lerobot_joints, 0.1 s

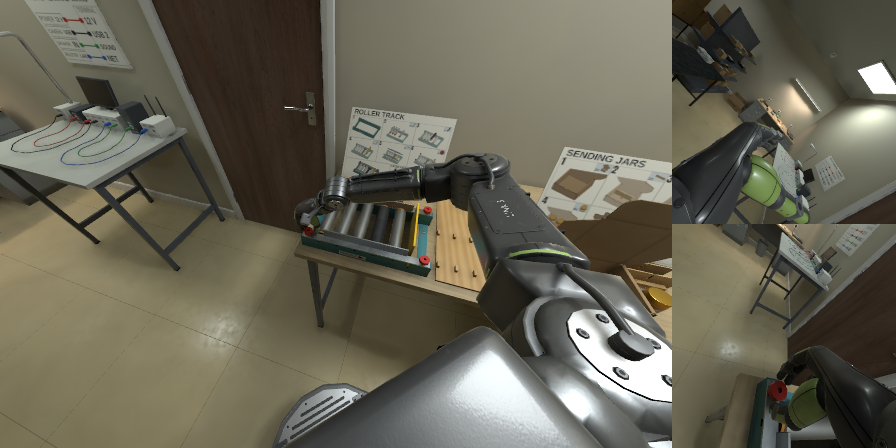R joints 82 42 -104 89 63 -36 35, 572 -166 76, 0 1 -100, 89 45 1, 33, tips 15 23 125, 24 71 125, 6 71 125, -10 40 65, -21 39 59. L joints -7 105 59 143 48 -97 164, 382 342 621, 99 -15 3, -14 -99 -2, 96, tips 15 12 123, 21 -106 124, 4 -106 125, -13 -107 122, -28 -104 102. Torso joints 455. Base. Head -26 47. Camera 94 -34 624, 61 -30 -73, -43 -90 0
{"right_j1.pos": 81.9, "right_j2.pos": 42.4, "right_j3.pos": -104.4, "right_j4.pos": 88.6, "right_j5.pos": 62.6, "right_j6.pos": -36.5, "right_j7.pos": 34.8, "right_grip.pos": 34, "right_thumb_x.pos": 15.0, "right_thumb_y.pos": 22.6, "right_thumb_z.pos": 124.5, "right_index_x.pos": 23.6, "right_index_y.pos": 70.7, "right_index_z.pos": 125.4, "right_middle_x.pos": 6.2, "right_middle_y.pos": 70.6, "right_middle_z.pos": 125.3, "right_ring_x.pos": -9.7, "right_ring_y.pos": 40.0, "right_ring_z.pos": 65.5, "right_little_x.pos": -21.3, "right_little_y.pos": 38.9, "right_little_z.pos": 59.4, "left_j1.pos": -6.8, "left_j2.pos": 104.6, "left_j3.pos": 59.0, "left_j4.pos": 142.8, "left_j5.pos": 47.8, "left_j6.pos": -96.9, "left_j7.pos": 164.5, "left_grip.pos": 100, "left_thumb_x.pos": 15.0, "left_thumb_y.pos": 12.1, "left_thumb_z.pos": 123.1, "left_index_x.pos": 21.1, "left_index_y.pos": -105.8, "left_index_z.pos": 124.2, "left_middle_x.pos": 4.0, "left_middle_y.pos": -106.3, "left_middle_z.pos": 125.3, "left_ring_x.pos": -12.5, "left_ring_y.pos": -106.9, "left_ring_z.pos": 121.6, "left_little_x.pos": -28.2, "left_little_y.pos": -104.4, "left_little_z.pos": 102.2, "t1.pos": 455.2, "forward.pos": 0.0, "left.pos": 0.0, "turn_left.pos": 0.0, "pan.pos": -25.7, "tilt.pos": 46.9}

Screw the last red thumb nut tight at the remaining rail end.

{"right_j1.pos": 81.8, "right_j2.pos": 42.4, "right_j3.pos": -104.3, "right_j4.pos": 88.6, "right_j5.pos": 62.6, "right_j6.pos": -36.5, "right_j7.pos": 35.0, "right_grip.pos": 33, "right_thumb_x.pos": 14.9, "right_thumb_y.pos": 25.6, "right_thumb_z.pos": 124.5, "right_index_x.pos": 23.6, "right_index_y.pos": 68.3, "right_index_z.pos": 125.4, "right_middle_x.pos": 6.2, "right_middle_y.pos": 68.2, "right_middle_z.pos": 125.2, "right_ring_x.pos": -9.7, "right_ring_y.pos": 40.0, "right_ring_z.pos": 64.7, "right_little_x.pos": -21.1, "right_little_y.pos": 38.9, "right_little_z.pos": 59.2, "left_j1.pos": -6.8, "left_j2.pos": 104.6, "left_j3.pos": 59.0, "left_j4.pos": 142.8, "left_j5.pos": 47.8, "left_j6.pos": -96.9, "left_j7.pos": 164.5, "left_grip.pos": 100, "left_thumb_x.pos": 15.0, "left_thumb_y.pos": 11.9, "left_thumb_z.pos": 123.1, "left_index_x.pos": 21.1, "left_index_y.pos": -105.6, "left_index_z.pos": 124.2, "left_middle_x.pos": 4.0, "left_middle_y.pos": -106.2, "left_middle_z.pos": 125.3, "left_ring_x.pos": -12.6, "left_ring_y.pos": -106.9, "left_ring_z.pos": 121.5, "left_little_x.pos": -28.2, "left_little_y.pos": -104.4, "left_little_z.pos": 102.2, "t1.pos": 455.2, "forward.pos": -0.1, "left.pos": 0.0, "turn_left.pos": 0.0, "pan.pos": -25.7, "tilt.pos": 46.9}
